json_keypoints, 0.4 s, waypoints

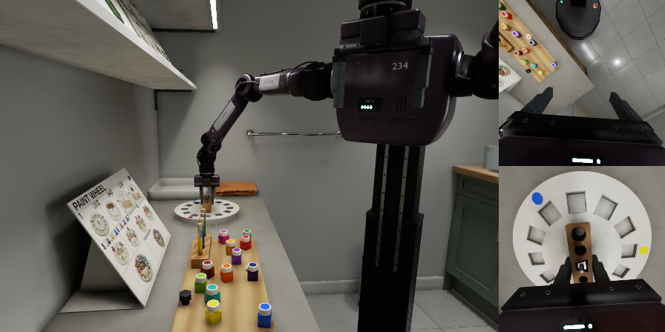R 77 -743 58, 1 0 -100, -70 72 -1, 35. L 490 82 486, 0 0 -100, 0 100 0, 110. Base. Camera 999 236 470, -77 -61 -18, -63 78 1
{"right": {"points": [75.8, -743.2, 178.3, 96.5, -762.4, 58.5, 58.0, -723.0, 58.2]}, "left": {"points": [490.5, 82.2, 605.6, 490.4, 147.4, 485.7, 490.4, 17.4, 485.5]}, "base": [0.0, 0.0, 0.000]}

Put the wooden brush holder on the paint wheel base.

{"right": {"points": [76.3, -742.7, 178.5, 100.8, -765.8, 58.7, 54.6, -718.5, 58.4]}, "left": {"points": [490.6, 82.1, 605.6, 490.4, 147.3, 485.7, 490.4, 17.3, 485.5]}, "base": [0.2, 0.0, 0.000]}
